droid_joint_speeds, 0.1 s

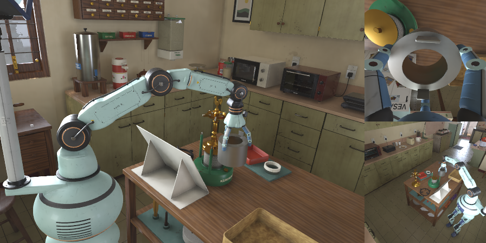R joints 87 54 50 5 73 87, 44 -684 283, 1 -6 -100, -100 -9 0, 132, tips 0 -75 147, 64 36 148, -63 37 149. Torso joints 313. Base. Camera -1024 -188 846, 90 -21 -38, -20 -98 5

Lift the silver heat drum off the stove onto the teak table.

[0.19, 0.00, 0.47, -0.03, -0.30, -0.22, 0.18, 0.000, 0.000, 0.000, 0.000, 0.000, 0.000, -0.011, 0.000, 0.000, 0.000, 0.000, 0.000, 0.00]
